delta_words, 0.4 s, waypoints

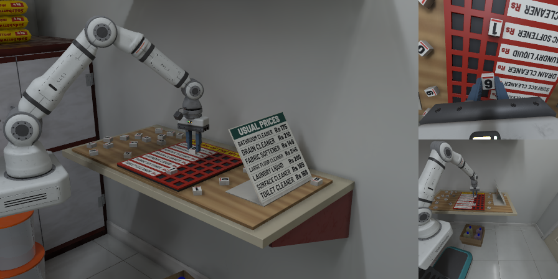R -64 549 1579, 1 100 1, -87 0 50, 27. Base. Camera 1501, 0 31 95, 100 1 0

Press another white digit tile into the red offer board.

R right 54 down 27 near 13 cw 14 close 9 B500500500
